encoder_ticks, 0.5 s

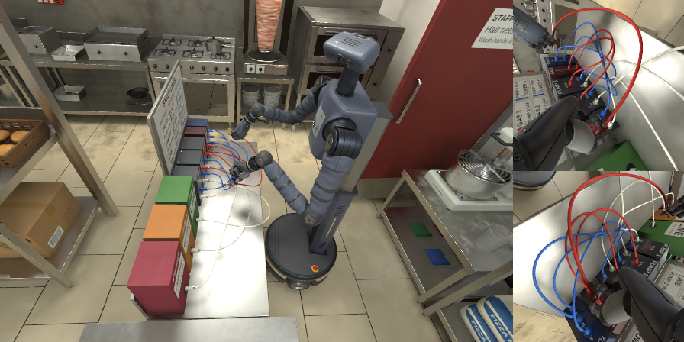R joints 15 30 -23 120 24 -82 -73, 523 -223 166, 66 -45 -60, 12 85 -51, 2, tips 16 36 124, 17 60 125, 6 45 63, -10 43 55, -22 42 50. L joints 6 16 -24 127 8 -82 -59, 480 153 161, 58 44 -68, -33 90 30, 1, tips 15 -36 124, 16 -59 125, 6 -45 62, -10 -43 55, -22 -42 51. Torso joints 833. Base. Camera 366 924 1002, 1 -72 -70, -100 -7 6
2220,2394,1782,3412,2317,1119,1221,2,16,36,124,17,60,125,6,45,63,-10,43,55,-22,42,50,2116,2235,1776,3492,2135,1112,1379,1,15,-36,124,16,-59,125,6,-45,62,-10,-43,55,-22,-42,51,833,0,0,2048

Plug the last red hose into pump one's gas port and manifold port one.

2379,2341,1744,3122,2451,1228,1010,0,19,63,111,21,32,112,6,45,63,-10,44,55,-21,41,51,2227,2258,1832,3206,2477,1381,1190,0,19,-63,111,21,-33,112,6,-45,62,-10,-43,55,-22,-42,51,833,0,0,2048
